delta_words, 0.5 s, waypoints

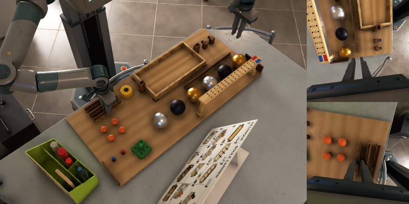R -215 1241 728, 0 100 0, -64 0 77, 20. L 398 1107 1072, 0 100 0, -65 0 76, 20. Base. Camera 2181, 0 85 53, 100 0 0

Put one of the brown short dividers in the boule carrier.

R down 4 tipnear 1 close 19 L right 0 B500500500
